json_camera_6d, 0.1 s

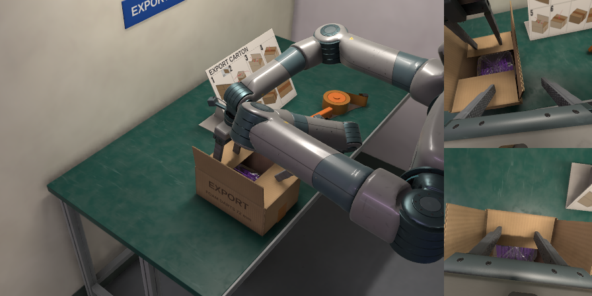R 15 31 1632, -13 68 72, 65 -48 58, 90. L 223 58 1590, -47 34 81, 66 -47 58, 128. Base. Camera 1204, 0 -77 -64
{"right": {"position": [0.015, 0.031, 1.632], "rotation": [-0.744, -0.547, 0.383, 0.655, -0.485, 0.580], "gripper": 0.090}, "left": {"position": [0.223, 0.058, 1.590], "rotation": [-0.584, -0.812, 0.000, 0.658, -0.474, 0.585], "gripper": 0.128}, "base": [0.000, 0.000, 0.000]}

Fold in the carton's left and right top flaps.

{"right": {"position": [0.015, 0.031, 1.633], "rotation": [-0.743, -0.549, 0.383, 0.656, -0.483, 0.579], "gripper": 0.090}, "left": {"position": [0.227, 0.058, 1.591], "rotation": [-0.593, -0.805, 0.001, 0.658, -0.484, 0.577], "gripper": 0.128}, "base": [0.000, 0.000, 0.000]}
